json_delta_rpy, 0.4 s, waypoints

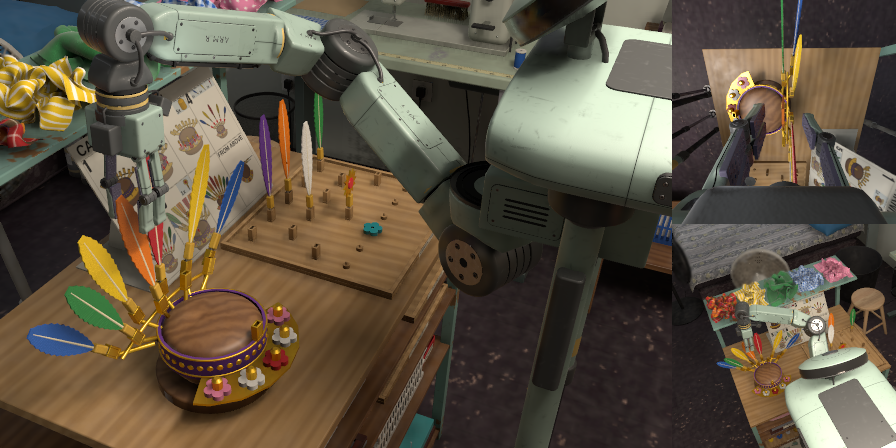R 665 224 316, 0 8 -100, 100 -1 0, 48. Base. Camera 54 896 874, 35 -76 -56, -91 -42 1

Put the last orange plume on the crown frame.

{"arm": {"position": {"x": -9.9, "y": -15.3, "z": 47.1}, "rotation": {"roll": 1.0, "pitch": -0.8, "yaw": -0.1}}}
